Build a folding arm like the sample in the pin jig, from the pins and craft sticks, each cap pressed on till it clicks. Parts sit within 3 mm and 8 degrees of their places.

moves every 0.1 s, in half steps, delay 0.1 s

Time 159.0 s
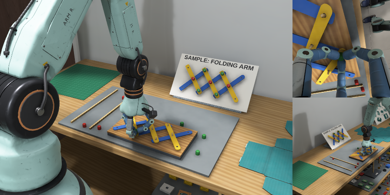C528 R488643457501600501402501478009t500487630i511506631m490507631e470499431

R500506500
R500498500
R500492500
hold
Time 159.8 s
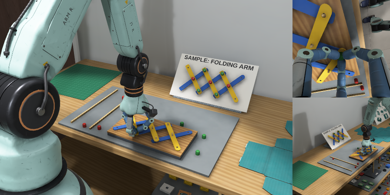C528 R488641457500600500402500478008t500488631i510506632m490507632e469498430

R499502498t500513490i481489484m519489484
R500506500t500500499i499500500m501500500
Rt500498500i501501500m499501500
Rt500496500i504502500m496502500
R500498500t500495500i505503500m494503500
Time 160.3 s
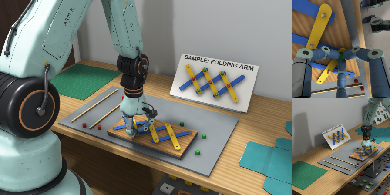C528 R488642457500600500402500478010t500486632i511506632m490507632e470499430

R500492500t500495500i505503500
R500480500t500498500i503502500m497501500
R494472502500498500500t500500501
R467472513498494501500
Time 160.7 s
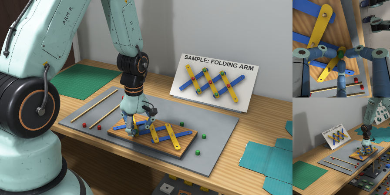C528 R488640457500600500402500478021t500481632i516509632m484510632e469497429

R437476527498490501500
R418486535500488500500
R409496539500486500500
R407504541501486502500
